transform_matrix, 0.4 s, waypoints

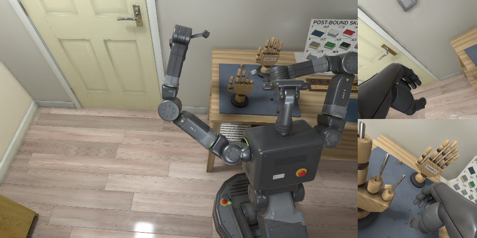R 456 -63 913, 2 0 -100, 92 -40 2, 29, tips 15 25 125, 21 69 126, 4 69 125, -13 70 121, -28 72 109. L 567 353 1101, 0 0 -100, -100 0 0, 29, tips 15 -25 124, 21 -69 125, 4 -69 125, -12 -70 122, -28 -72 109. Base. Camera -347 490 1917, 56 -6 -83, -16 -99 -4
right matrix: 0.396 0.918 0.020 0.456 0.918 -0.396 -0.005 -0.063 0.004 0.020 -1.000 0.913; gripper: 0.029; thumb: 0.015 0.025 0.125; index: 0.021 0.069 0.126; middle: 0.004 0.069 0.125; ring: -0.013 0.070 0.121; little: -0.028 0.072 0.109
left matrix: -0.002 -1.000 -0.001 0.567 -1.000 0.002 -0.002 0.353 0.002 0.001 -1.000 1.101; gripper: 0.029; thumb: 0.015 -0.025 0.124; index: 0.021 -0.069 0.125; middle: 0.004 -0.069 0.125; ring: -0.012 -0.070 0.122; little: -0.028 -0.072 0.109
base: 0.000 0.000 0.000

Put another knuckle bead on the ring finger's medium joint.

right matrix: 0.470 0.883 0.002 0.448 0.883 -0.470 -0.004 -0.128 -0.002 0.003 -1.000 0.823; thumb: 0.015 0.024 0.125; middle: 0.004 0.069 0.126
left matrix: -0.002 -1.000 -0.002 0.567 -1.000 0.002 -0.002 0.353 0.002 0.002 -1.000 1.101
